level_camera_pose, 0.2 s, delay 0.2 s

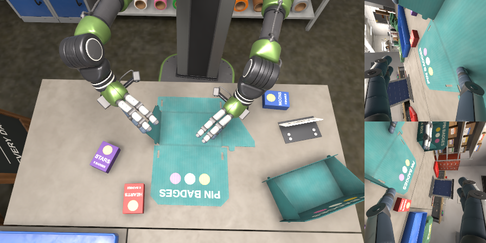R -92 614 236, 68 36 -64, 27 -93 -25, 126, tips 0 -71 147, 12 74 147, -12 74 147. L 88 715 244, -64 45 -62, 33 89 31, 126, tips 0 75 146, 12 -74 147, -12 -74 147. Base. Camera 1596, 1 93 38, 100 -1 0
R477654309568536436527407475126t500500500i500500500m500500500 L522679311436545438533589531126t500500500i500500500m500500500 B500500500

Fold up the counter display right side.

R485650308568535436524407474126t500496499 L522681312436545438532589531126t500516491
